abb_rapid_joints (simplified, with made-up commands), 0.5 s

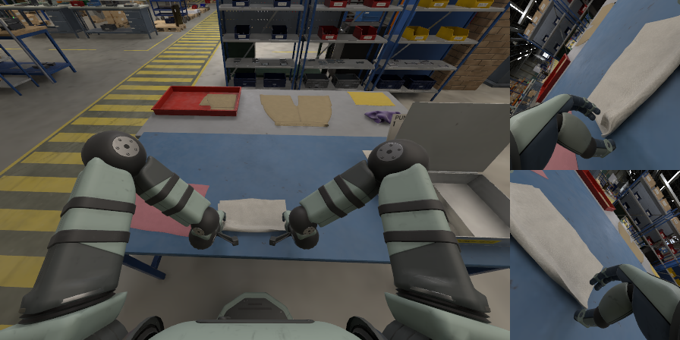R joints 107 15 42 131 58 49 20, 401 -121 45, 0 0 -100, 100 0 0, 45, tips 13 10 105, 20 68 105, 5 68 105, -8 33 55. L joints 111 11 36 132 52 48 21, 401 130 47, 1 0 -100, -100 0 -1, 45, tips 13 -10 104, 20 -68 105, 5 -68 105, -8 -33 56. Torso joints 804. Base. Head 0 49. Camera 134 1 684, 66 0 -75, 0 -100 0
T_ROB_R: MoveAbsJ [106.6,15.0,42.2,130.6,57.6,48.8,19.6], v10, fine, tool0;
T_ROB_R: g_MoveTo 45.2;
T_ROB_R: Set_thumb [12.7,10.1,104.6];
T_ROB_R: Set_index [19.7,67.8,105.1];
T_ROB_R: Set_middle [5.1,68.0,104.9];
T_ROB_R: Set_ring [-8.3,33.4,55.0];
T_ROB_L: MoveAbsJ [110.8,11.0,36.2,131.7,51.9,48.3,21.4], v10, fine, tool0;
T_ROB_L: g_MoveTo 45.4;
T_ROB_L: Set_thumb [12.6,-10.4,104.3];
T_ROB_L: Set_index [20.2,-68.4,105.3];
T_ROB_L: Set_middle [4.9,-68.4,104.9];
T_ROB_L: Set_ring [-8.3,-33.5,55.7];
Set_torso [803.7];
Set_base [0.0,0.0,0.0];
Set_head [0.1,48.7];

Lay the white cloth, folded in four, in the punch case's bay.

T_ROB_R: MoveAbsJ [110.1,25.3,43.0,127.2,36.7,41.8,-20.0], v100, fine, tool0;
T_ROB_R: Set_thumb [12.8,10.2,104.4];
T_ROB_R: Set_index [19.7,68.0,105.1];
T_ROB_R: Set_middle [4.9,68.6,104.8];
T_ROB_R: Set_ring [-8.4,33.6,55.0];
T_ROB_L: MoveAbsJ [113.8,22.1,37.3,131.3,34.0,44.0,-15.5], v100, fine, tool0;
T_ROB_L: g_MoveTo 45.2;
T_ROB_L: Set_thumb [12.7,-10.1,104.2];
T_ROB_L: Set_index [20.2,-68.4,105.7];
T_ROB_L: Set_middle [4.9,-68.5,104.9];
T_ROB_L: Set_ring [-8.2,-33.3,55.6];
Set_torso [804.6];
